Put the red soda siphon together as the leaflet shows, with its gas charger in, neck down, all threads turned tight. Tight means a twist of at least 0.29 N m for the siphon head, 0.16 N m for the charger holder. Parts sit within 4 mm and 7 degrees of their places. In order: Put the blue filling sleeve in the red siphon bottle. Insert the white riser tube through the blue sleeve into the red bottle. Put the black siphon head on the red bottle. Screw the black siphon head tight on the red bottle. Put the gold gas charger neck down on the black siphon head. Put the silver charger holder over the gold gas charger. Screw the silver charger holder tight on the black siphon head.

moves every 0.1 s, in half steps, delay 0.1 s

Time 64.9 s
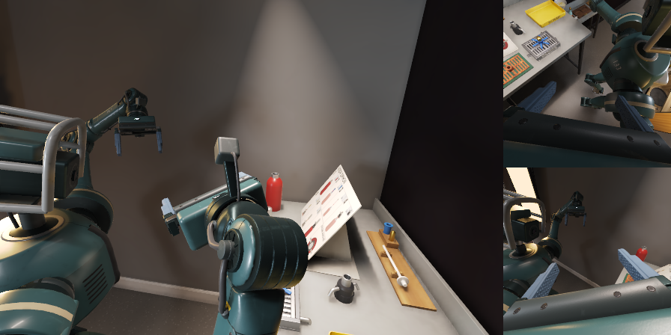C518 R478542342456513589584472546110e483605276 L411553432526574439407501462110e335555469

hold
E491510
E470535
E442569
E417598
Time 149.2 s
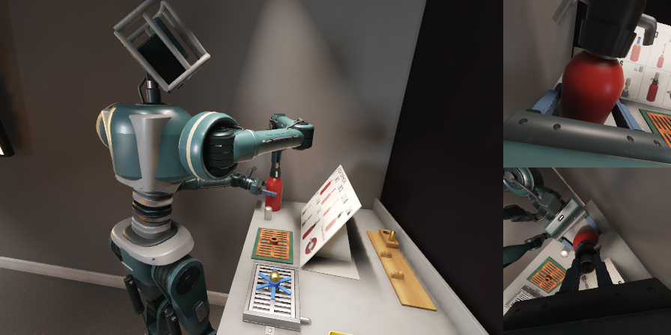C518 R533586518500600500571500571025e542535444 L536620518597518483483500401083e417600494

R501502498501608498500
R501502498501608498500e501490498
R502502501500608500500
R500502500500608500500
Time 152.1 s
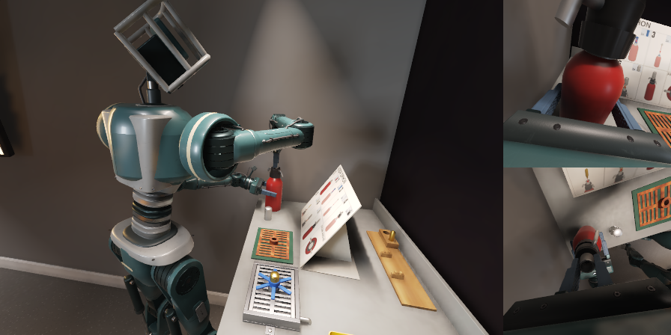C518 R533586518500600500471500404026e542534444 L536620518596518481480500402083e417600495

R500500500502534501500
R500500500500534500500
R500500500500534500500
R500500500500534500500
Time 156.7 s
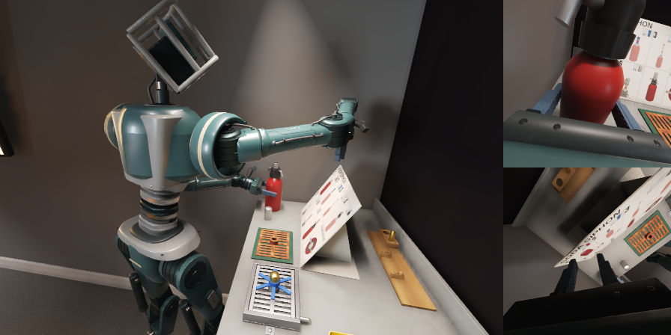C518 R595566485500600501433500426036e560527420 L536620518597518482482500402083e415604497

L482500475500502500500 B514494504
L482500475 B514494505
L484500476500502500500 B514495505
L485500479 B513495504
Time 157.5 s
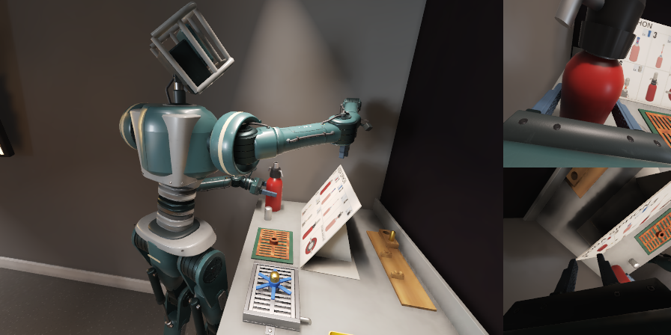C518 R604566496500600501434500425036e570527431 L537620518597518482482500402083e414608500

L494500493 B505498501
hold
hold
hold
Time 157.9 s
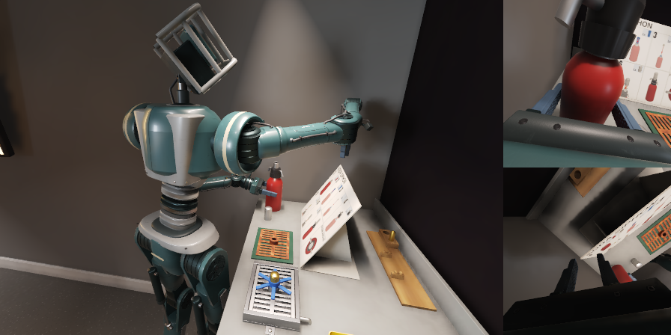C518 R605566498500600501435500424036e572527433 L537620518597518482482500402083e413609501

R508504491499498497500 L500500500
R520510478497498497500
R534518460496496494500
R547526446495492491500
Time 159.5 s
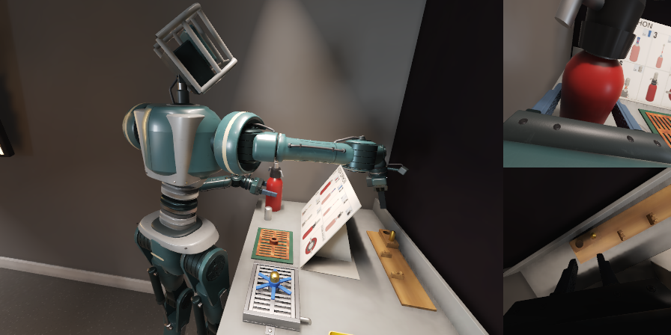C518 R635607455527595486454501411036e575541404 L537620518597518482482500402083e413609501

R516550474497494492500
R509530484497496497500
R503514493
R501508498
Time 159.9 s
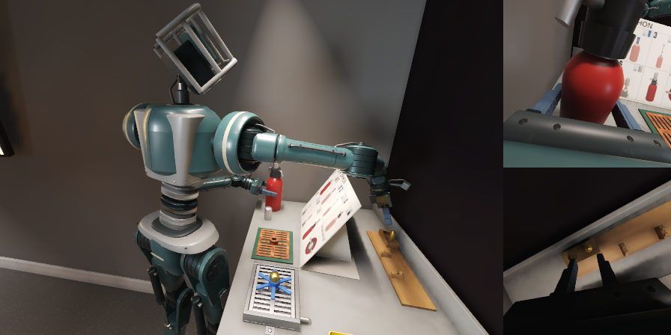C518 R639617449533593485458501409036e575544402 L537620518597518482482500402083e413609501

hold
hold
hold
R503504499
R506512496501500498500
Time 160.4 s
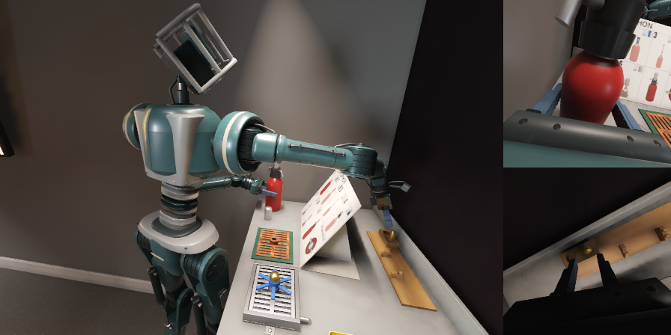C518 R639619448534593484458500409036e575545403 L537620518597518482482500402083e413609501

R509524493
R513532490
R515536491e501508518
R515538491
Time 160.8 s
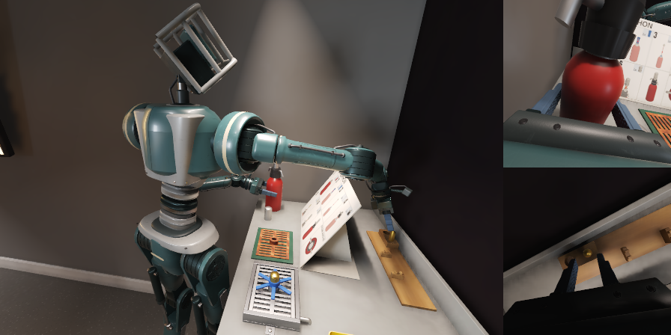C518 R641623447534593485458500409036e574547404 L537620518597518482482500402083e413609501

R511532494
R509528493
R508516497
R503510499
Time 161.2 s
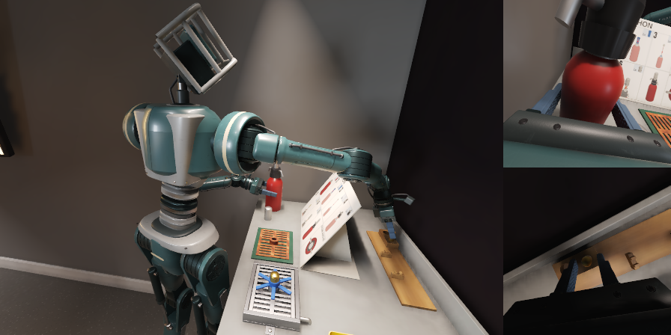C518 R644631445534593485458500409036e574549408 L537620518597518482482500402083e413609501

hold
hold
R500500500500500500476
hold
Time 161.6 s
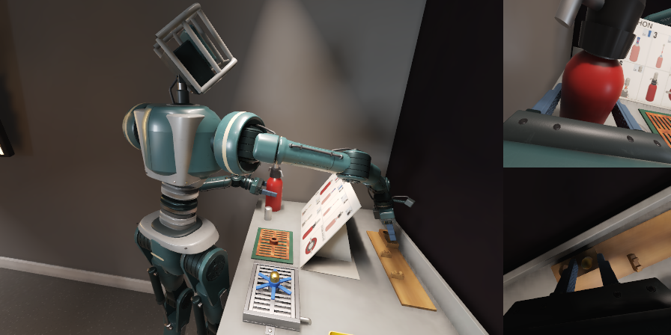C518 R644632445534593485458501409036e574550409 L537620518597518482482500402083e413609501

hold
hold
hold
hold
R500500500500500500494
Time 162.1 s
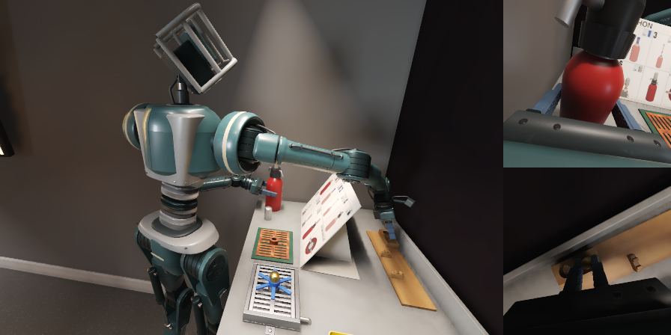C518 R644632445534593485458501409017e574550409 L537620518597518482482500402083e413609501

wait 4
R500492500
R500482500
R503466499
R502454501500498500500
R498436506500492500500
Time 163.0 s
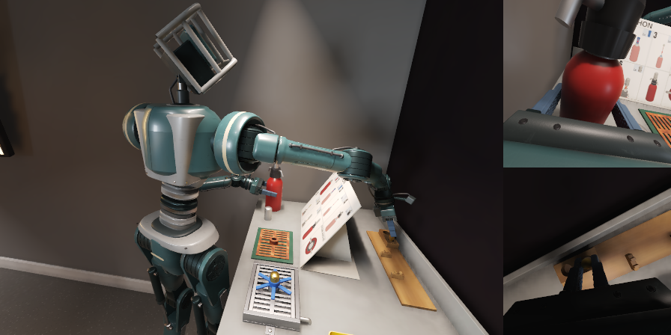C518 R644628445535593485458501409017e575548407 L537620518597518482482500402083e413609501

R495422511500486500500
R492410518500480500500
R486404527499476502500
R478400532499474502500
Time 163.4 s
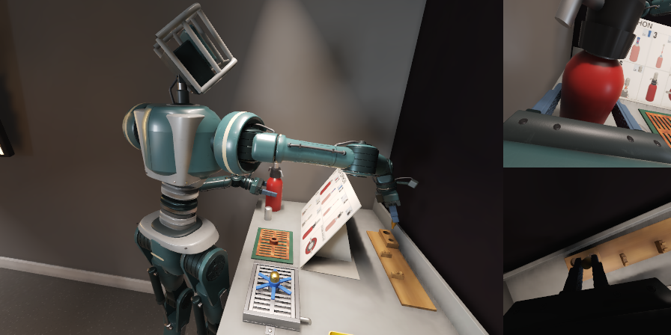C518 R643612448536593488468501405017e574542401 L537620518597518482482500402083e413609501

R472402536498474499500
R466406540500472500500
R461410544500472500500
R453414547499472502500
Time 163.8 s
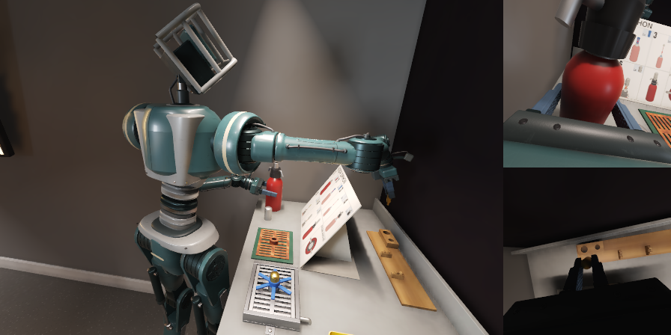C518 R637590455538592496488500401017e574537396 L537620518597518482482500402083e414609501

R448418550499472502500e501474509
R443422552500472500500
R440426553500472500500
R433432554499472502500
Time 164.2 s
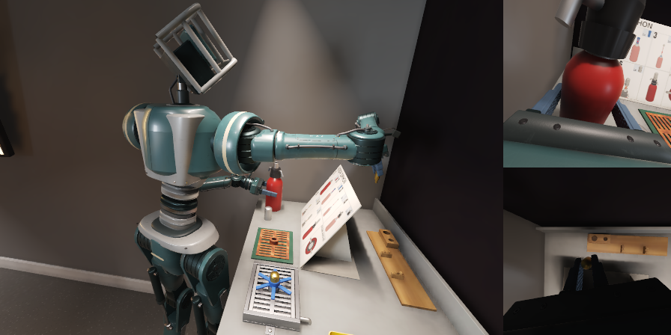C518 R626572466538592504509500400017e574532397 L537620518597518482482500402083e414609501

R431438555499474502500
R424442556500472500500
R419448557500472500500
R417458556500472500500
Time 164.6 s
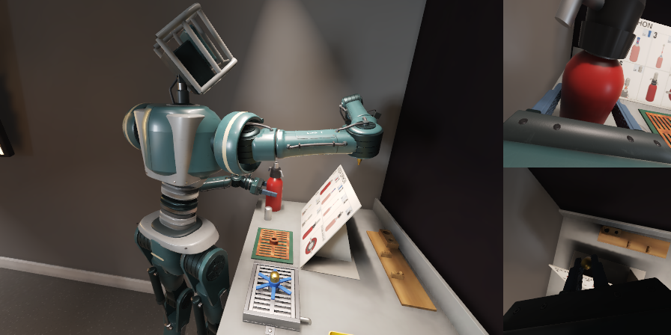C518 R610557478536593511530500405017e574528402 L537620518597518482482500402083e413609501

R413464556501472503500
R409474555501472503500e498478534
R406482551500472500500
R403490550500472500500
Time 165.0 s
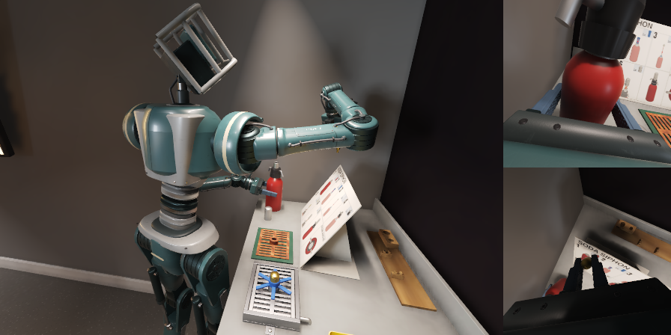C518 R591549490533593519550500413017e574524410 L537620518597518482482500402083e413609501

R401500549499472502500
R400512546499472502500
R401520542502472501500
R401528538502472501500e494496539
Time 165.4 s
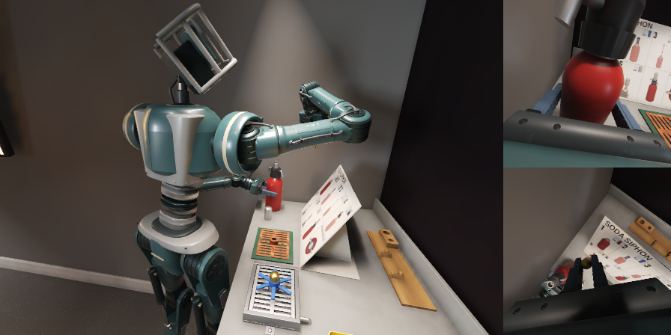C518 R569549501528593525567499426017e574522419 L537620518597518482482500402083e414609501

R400536535499472502500
R404544531499472502500
R408550526500472500500
R417552521502474501500
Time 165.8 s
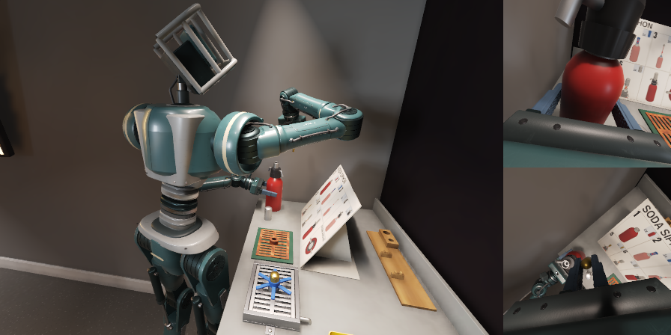C518 R548557509522593530581500442017e572522429 L537620518597518482482500402083e414609501

R428548517501476503500
R449534513499484502500
R469520506500490500500
R483512504
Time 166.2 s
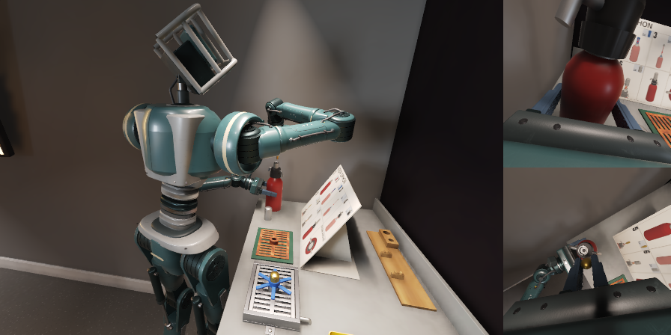C518 R532567513516593533590500456017e571526437 L537620518597518482482500402083e413609501

R495506502500498500500
hold
hold
hold
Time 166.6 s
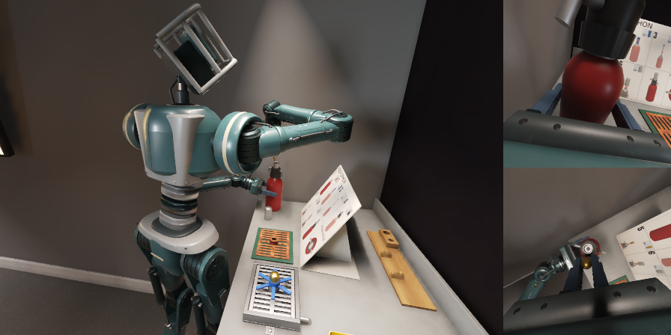C518 R530568513515593534591500459017e570526438 L537620518597518482482500402083e413609501

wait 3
R502500505
R506502511
R509506519
R512510523
R512516518e498498506
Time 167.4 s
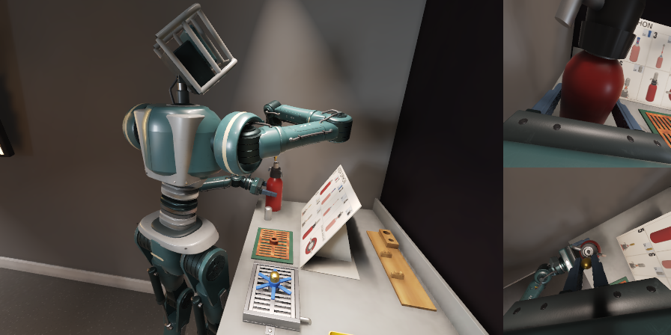C518 R531569515516593534591500458017e570527439 L537620518597518482482500402083e413609501

R508520512e498500504
R504522506e502512501
R499526502e502516501
R500524500e503512497
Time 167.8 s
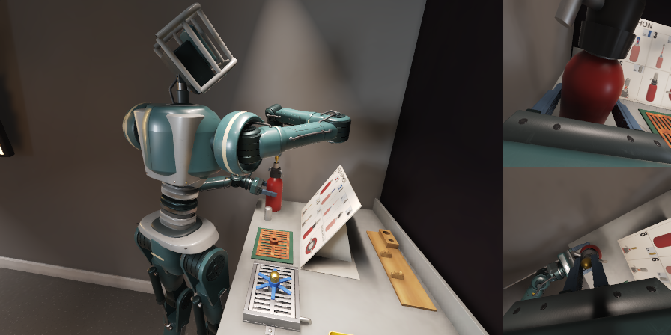C518 R533573519515593534591500458017e570528441 L537620518597518482482500402083e414609501

R500522500
R500516500
R500510500
hold
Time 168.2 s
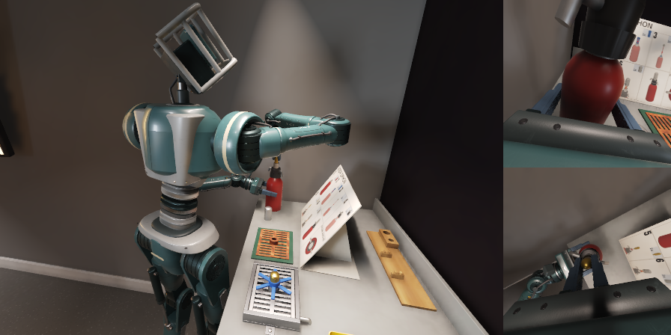C518 R533578519516593534591500458017e570530441 L537620518597518482482500402083e414609501

hold
hold
R500500500500500500517
hold
hold
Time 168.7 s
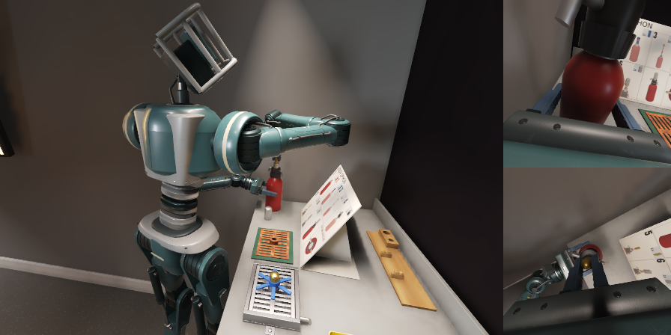C518 R533578519515593534591500458017e570531441 L537620518597518482482500402083e413609501

hold
hold
hold
hold
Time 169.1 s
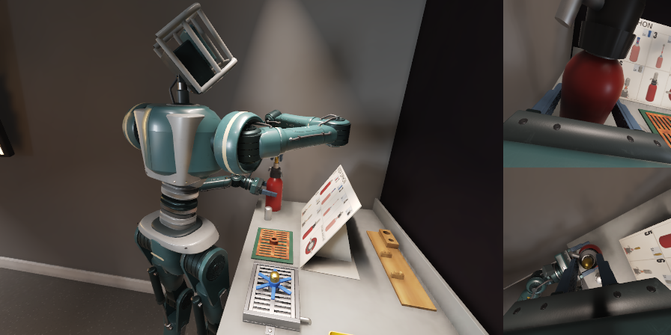C518 R533578519515593534591500458034e570531441 L537620518597518482482500402083e413609501

hold
R499492497
R497482492
R497470488
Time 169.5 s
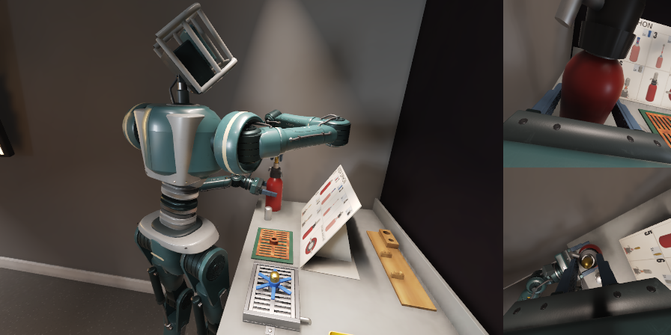C518 R533578519515593534591500459034e570530441 L537620518597518482482500402083e413609501

R495466482
R489480469
R484502456503500499520
R481534442505500498500
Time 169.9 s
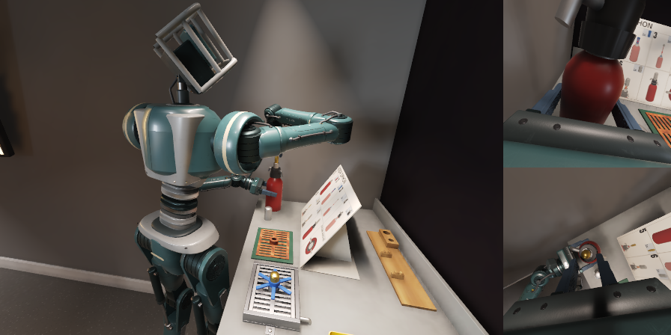C518 R532572515516593534591500458034e571528438 L537620518597518482482500402083e414609501

R480562435
R480578435503500499500
R481584442505500498500e509538469
R484592447505500498500e506540472 Le499500502
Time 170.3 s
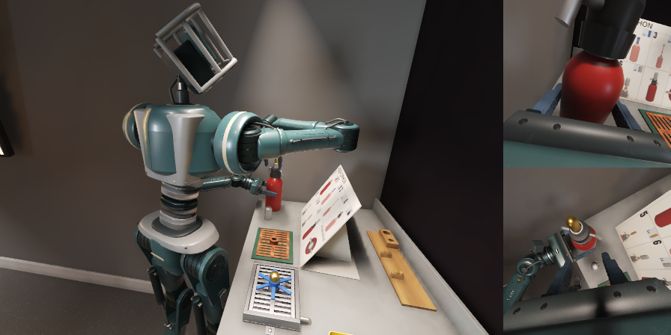C518 R527584501517591537591500458054e573534430 L537620518597518482482500402083e413609501

R487596455504500500500e504548476
R488600462504500500500e502552481
R491600470503500497500
R492594477503498497500
